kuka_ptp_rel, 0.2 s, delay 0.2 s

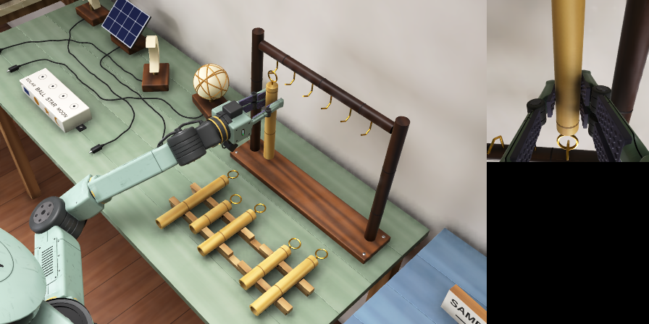R joints -57 81 62 106 142 41 137, 925 8 239, 96 -28 0, 28 96 0, 26. Torso joints 424. Camera 35 -533 1141, 56 39 -73, 58 -82 0

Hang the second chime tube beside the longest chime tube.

GRIP(40.2)
